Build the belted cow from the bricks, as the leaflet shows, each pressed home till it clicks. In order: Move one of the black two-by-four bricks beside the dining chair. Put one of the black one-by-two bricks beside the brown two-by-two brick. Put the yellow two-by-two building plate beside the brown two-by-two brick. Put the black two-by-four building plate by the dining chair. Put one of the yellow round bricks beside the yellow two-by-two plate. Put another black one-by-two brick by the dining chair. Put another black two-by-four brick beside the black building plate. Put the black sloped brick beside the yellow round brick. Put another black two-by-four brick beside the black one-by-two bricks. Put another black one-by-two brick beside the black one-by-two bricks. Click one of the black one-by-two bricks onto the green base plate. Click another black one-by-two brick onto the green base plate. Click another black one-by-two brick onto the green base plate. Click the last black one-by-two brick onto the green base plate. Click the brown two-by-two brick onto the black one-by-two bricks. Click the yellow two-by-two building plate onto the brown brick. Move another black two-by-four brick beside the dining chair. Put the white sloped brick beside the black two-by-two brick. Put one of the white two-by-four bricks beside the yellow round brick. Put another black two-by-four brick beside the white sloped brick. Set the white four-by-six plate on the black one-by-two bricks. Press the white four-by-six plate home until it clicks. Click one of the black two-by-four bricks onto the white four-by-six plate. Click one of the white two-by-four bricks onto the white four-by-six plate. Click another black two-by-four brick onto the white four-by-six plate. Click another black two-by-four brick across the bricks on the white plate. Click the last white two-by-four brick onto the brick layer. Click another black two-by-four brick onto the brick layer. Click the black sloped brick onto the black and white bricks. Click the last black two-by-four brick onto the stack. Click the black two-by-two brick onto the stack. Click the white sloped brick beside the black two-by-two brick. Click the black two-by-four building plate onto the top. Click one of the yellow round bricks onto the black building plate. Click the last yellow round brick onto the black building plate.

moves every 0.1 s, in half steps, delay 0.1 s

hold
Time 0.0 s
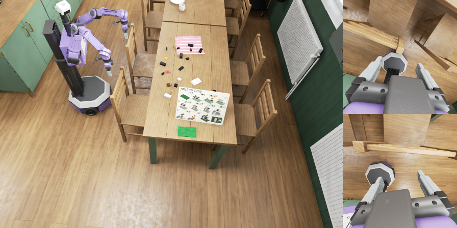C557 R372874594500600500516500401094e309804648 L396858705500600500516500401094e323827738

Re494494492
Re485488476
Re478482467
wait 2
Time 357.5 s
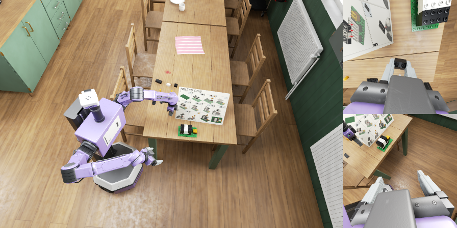C557 R488839383551576540562500422094e380793336 L516894497500600501469500405030e453792468

L605496387499462498500e542534493
L598500394499464498500
L587508406499468498500
L565526429499476498500
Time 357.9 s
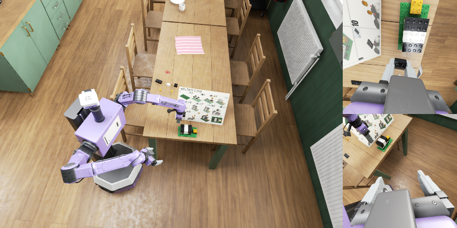C557 R488839383551576540562500422094e380793336 L530894482500600501486501401030e458796467

L543542453499484498500
L520538477
L508526491
L503510498
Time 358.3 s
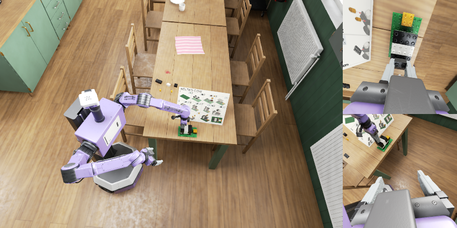C557 R488839383551576540562500422094e380793336 L536899475500600500495500400030e464802465

hold
hold
hold
L502508499
L502514499
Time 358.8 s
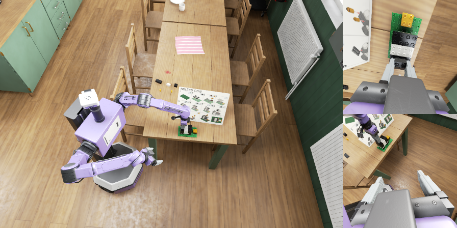C557 R488839383551576540562500422094e380793336 L537900474501600500495500400030e464803465

L502516499
L500514500
hold
hold
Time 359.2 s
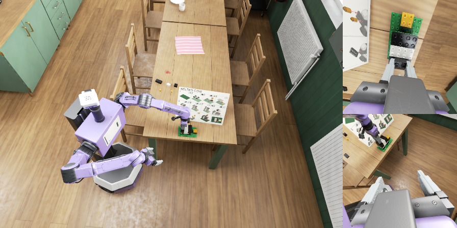C557 R488839383551576540562500422094e380793336 L537902474501600500495500400030e465804465

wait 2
L500506500
L500510500
L500516500
L500520500
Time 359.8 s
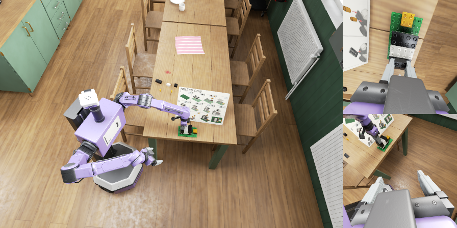C557 R488839383551576540562500422094e380793336 L537903474501600500495500400030e466804465

L500524500
L500524500
L500524500
hold
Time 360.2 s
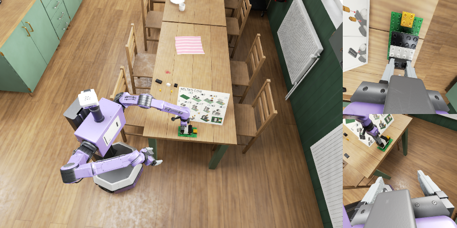C557 R487839383551576541562500422094e380793336 L537903474501600500495500400030e466805465

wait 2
L500512500
L500502500
L500500500
L500500500498500501510
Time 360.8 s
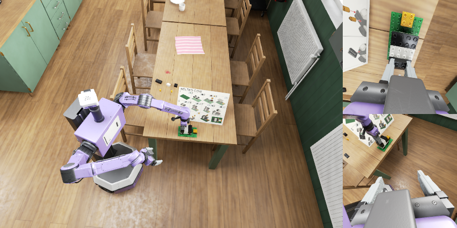C557 R488839383551576540562500422094e380793336 L537904474501600500495500400030e466804465

L500500500500500500509
hold
L500498500500500500500
L500494500
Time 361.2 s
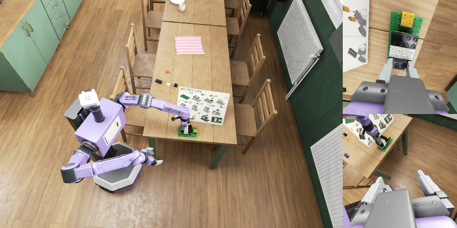C557 R488839383551576540562500422094e380793336 L537904474501600500495500400039e466804465

L500470500e490492497
L495446506500500500512
L473436530500504500500
L444444559500506500500
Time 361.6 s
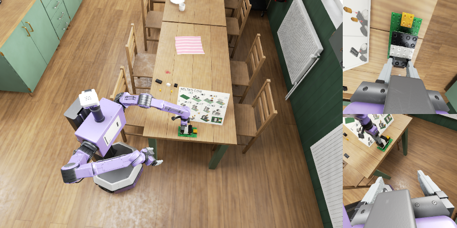C557 R488839383550576540562500422094e380793336 L537899475501600500495500400051e463801465

L419468585500508500500
L405492600500510500500e453446527
L398508608501510502500e461454531
L397516609501512502500e465458536
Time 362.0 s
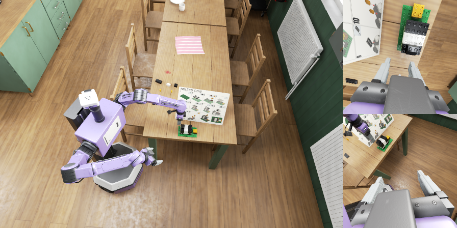C557 R488839383551576541562500422094e380793336 L527894485501600500492500400051e457794468

L396518612501512502500e471462544
L398518614501512502500e475466551
L404518619501512502500e483470558
L411518621501512502500e489476566
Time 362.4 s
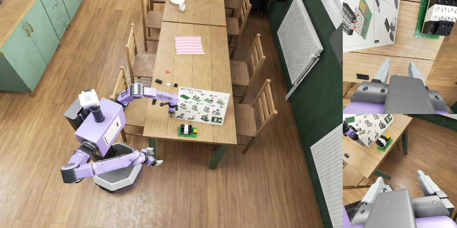C557 R488839383550576541562500422094e380793336 L511896502501600500485500401051e452788475

L420518627501512502500e498482574
L427518634500510500500e504488582
L437518639500510500500
L443520642501510502500
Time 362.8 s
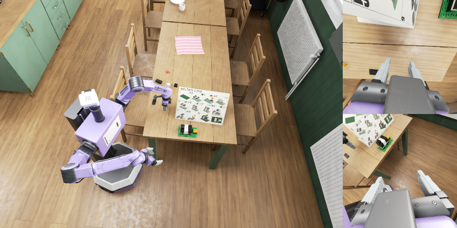C557 R488839383551576541562500422094e380793336 L497899524501600499478499402051e451784490

L450520644501512502500
L457518647503512500500
L462518650503512500500
L465518651503512500500e514526599
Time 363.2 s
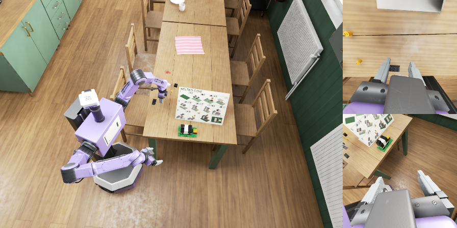C557 R488839383551576541562500422094e380793336 L491902543500600499473499404051e453785502

L466518652503512500500e524536589
L469516653503510500500e523542588
L470516654503510500500e525548584
L472516653503510500500e522554586
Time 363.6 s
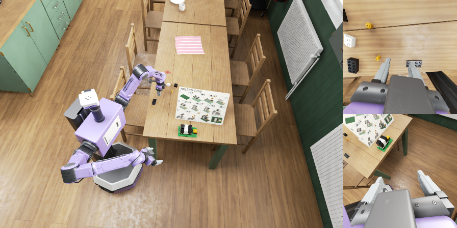C557 R488839383551576541562500422094e380793336 L485905566500600499467499406051e455789517

L470516654503512500500e517560587
L472516653503512500500e518568584
L472516653503512500500e508574588
L472516650503510500500e506580585
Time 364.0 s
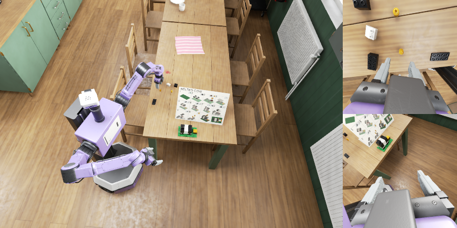C557 R488839383551576541562500422094e380793336 L481907589500600499461499408051e458798530

L477522629502508499500e506578575
L479524603502508499500e503570560
L487520567
hold
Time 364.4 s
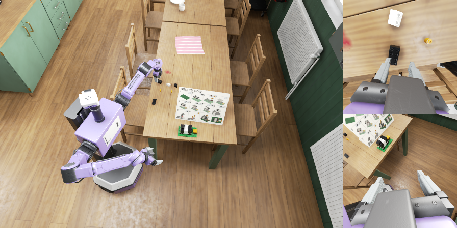C557 R488839383551576540562500422094e380793336 L477911610500600499457499410051e459809542

hold
hold
hold
hold
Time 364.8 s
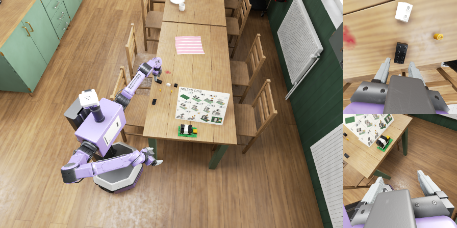C557 R488839383551576540562500422094e380793336 L476912614500600500456500410051e459813545

hold
hold
hold
L503498500
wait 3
